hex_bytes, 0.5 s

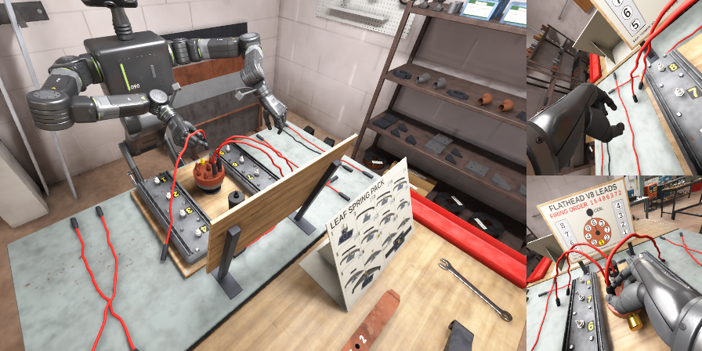R -192 551 754, 79 61 6, 11 -5 -99, 3, tips 15 34 124, 16 58 125, 6 46 63, -10 43 56, -22 42 51. L 70 552 859, 10 99 13, -78 0 62, 17, tips 16 -25 124, 15 -69 125, 6 -44 74, -10 -41 65, -21 -40 59. Base. Camera 764, 3 68 73, 100 -5 0

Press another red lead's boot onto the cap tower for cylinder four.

8628DE9937F27DD7EBFFF8008008008008008008008008008008008008008008008008008007F87F8801D40800800800800800800800800800800800800800800800800800800
